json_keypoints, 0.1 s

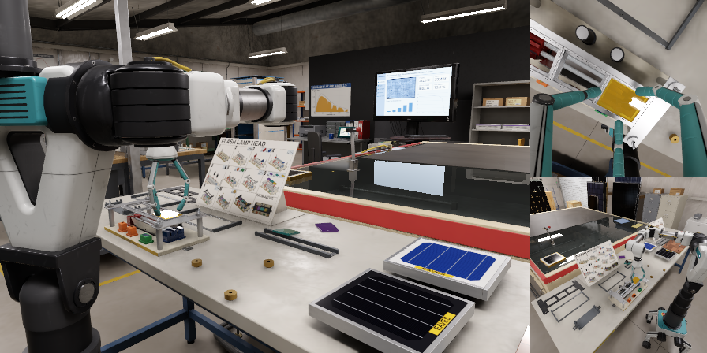R 453 79 99, -1 0 -100, -42 -91 0, 65, tips 0 -39 199, 34 19 200, -34 20 199. Base. Camera -424 -527 374, 93 32 -18, 32 -95 -2
{"arm": {"points": [454.5, 79.1, 218.8, 470.9, 117.8, 98.6, 435.4, 40.6, 98.9], "thumb": [0.0, -39.0, 199.4], "index": [33.7, 19.0, 199.7], "middle": [-33.7, 19.6, 199.2]}, "base": [0.0, 0.0, 0.000]}

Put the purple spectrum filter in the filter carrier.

{"arm": {"points": [467.6, 54.9, 239.7, 487.9, 95.8, 119.3, 445.2, 12.7, 120.1], "thumb": [0.0, -42.4, 199.4], "index": [37.7, 22.0, 199.7], "middle": [-37.1, 21.1, 199.2]}, "base": [0.1, 0.0, 0.000]}
